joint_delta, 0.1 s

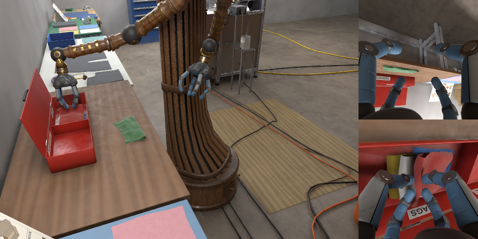R joints -1 -54 116 49 68 -85 -50, -533 -622 923, 26 -24 -94, 1 -97 25, 28, tips 0 -24 178, 24 -1 177, 0 23 178, -24 1 178. L joints -31 -20 -45 126 5 -80 -76, 55 -262 959, -13 -58 -81, 81 41 -42, 99, tips 0 60 179, 59 0 179, 0 -59 179, -60 0 179. Torso joints 531. Base. Camera 654 -1505 1599, -42 75 -51, 88 47 -3

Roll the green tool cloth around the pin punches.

R505499485523478500524510t500496501i504501501m500506501r495498500 L500500500500500500500501t500500500i500500500m500500500r499500500 B500500500
